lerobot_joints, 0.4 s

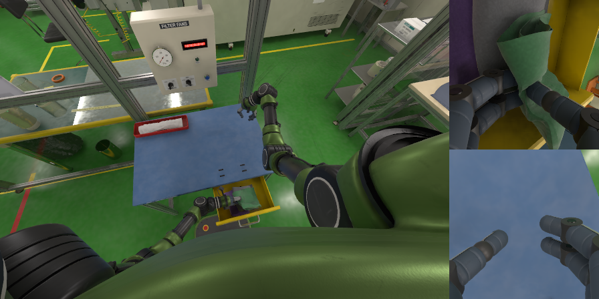R joints 14 30 69 41 -86 101, 678 -294 952, 9 0 -100, -42 -91 -4, 30, tips 0 -24 146, 12 23 147, -12 23 146. L joints -44 -14 71 112 -50 51, 232 -130 758, 0 -69 -73, 0 -73 69, 0, tips 0 10 143, 12 -8 145, -12 -5 145. Torso joints 723. Base. Camera 96 -16 1709, 45 -11 -88, -23 -97 0
{"right_j1.pos": 14.1, "right_j2.pos": 29.8, "right_j3.pos": 69.0, "right_j4.pos": 40.7, "right_j5.pos": -85.9, "right_j6.pos": 100.7, "right_grip.pos": 24, "right_thumb_x.pos": 0.0, "right_thumb_y.pos": -24.3, "right_thumb_z.pos": 145.6, "right_index_x.pos": 11.5, "right_index_y.pos": 23.1, "right_index_z.pos": 146.7, "right_middle_x.pos": -11.5, "right_middle_y.pos": 23.0, "right_middle_z.pos": 146.3, "left_j1.pos": -44.2, "left_j2.pos": -14.3, "left_j3.pos": 70.8, "left_j4.pos": 112.3, "left_j5.pos": -49.9, "left_j6.pos": 50.9, "left_grip.pos": 0, "left_thumb_x.pos": 0.0, "left_thumb_y.pos": 10.0, "left_thumb_z.pos": 142.9, "left_index_x.pos": 11.5, "left_index_y.pos": -8.2, "left_index_z.pos": 144.9, "left_middle_x.pos": -11.5, "left_middle_y.pos": -5.1, "left_middle_z.pos": 144.7, "t1.pos": 722.9, "forward.pos": 0.0, "left.pos": 0.0, "turn_left.pos": 0.0}

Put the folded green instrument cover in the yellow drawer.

{"right_j1.pos": 14.1, "right_j2.pos": 29.8, "right_j3.pos": 69.0, "right_j4.pos": 40.7, "right_j5.pos": -85.9, "right_j6.pos": 100.7, "right_grip.pos": 24, "right_thumb_x.pos": 0.0, "right_thumb_y.pos": -24.2, "right_thumb_z.pos": 145.6, "right_index_x.pos": 11.5, "right_index_y.pos": 22.8, "right_index_z.pos": 146.6, "right_middle_x.pos": -11.5, "right_middle_y.pos": 23.1, "right_middle_z.pos": 146.3, "left_j1.pos": -41.3, "left_j2.pos": -14.1, "left_j3.pos": 67.8, "left_j4.pos": 109.5, "left_j5.pos": -51.5, "left_j6.pos": 50.2, "left_grip.pos": 0, "left_thumb_x.pos": 0.0, "left_thumb_y.pos": -9.8, "left_thumb_z.pos": 132.1, "left_index_x.pos": 11.5, "left_index_y.pos": 8.4, "left_index_z.pos": 136.5, "left_middle_x.pos": -11.5, "left_middle_y.pos": 11.2, "left_middle_z.pos": 136.3, "t1.pos": 722.9, "forward.pos": -0.1, "left.pos": -0.1, "turn_left.pos": 0.0}
